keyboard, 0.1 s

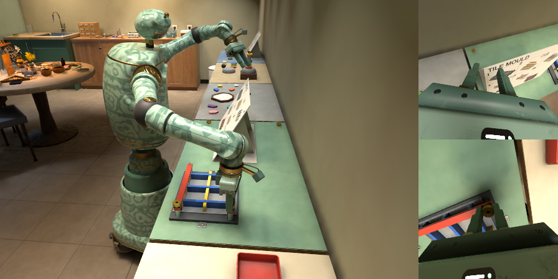R 58 585 708, 0 100 0, -27 0 -96, 25. L 179 319 1484, 51 77 -38, -59 0 -81, 40. Base. Camera 652, -1 45 89, 100 2 0

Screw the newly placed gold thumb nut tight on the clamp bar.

R> e12 x6
